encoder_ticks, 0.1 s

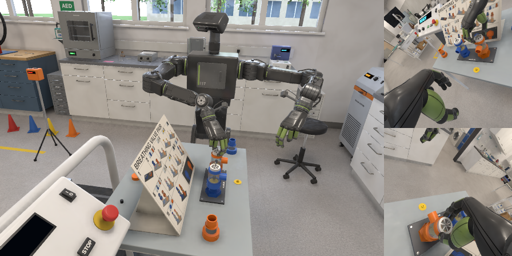R joints 86 12 -96 82 -117 53 -139, 545 84 141, 1 0 -100, 78 63 1, 34, tips 16 21 124, 24 70 125, 6 70 124, -11 43 56, -22 42 51. L joints 88 71 -86 90 103 -58 -23, 520 360 205, -1 0 -100, -78 62 1, 52, tips 15 -13 124, 24 -80 126, 6 -80 125, -10 -40 66, -22 -40 59. Torso joints 457. Base. Camera 1497 113 692, -89 -14 -43, -16 99 3
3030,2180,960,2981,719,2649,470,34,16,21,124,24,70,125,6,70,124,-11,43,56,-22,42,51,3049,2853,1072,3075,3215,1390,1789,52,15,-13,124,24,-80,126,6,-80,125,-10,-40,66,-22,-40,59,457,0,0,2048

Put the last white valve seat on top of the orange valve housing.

3030,2180,959,2982,719,2650,472,40,16,17,124,23,74,125,6,74,125,-11,43,55,-21,41,51,3049,2854,1072,3077,3214,1390,1790,52,15,-13,124,24,-79,126,6,-80,125,-10,-40,66,-21,-40,59,457,0,0,2048
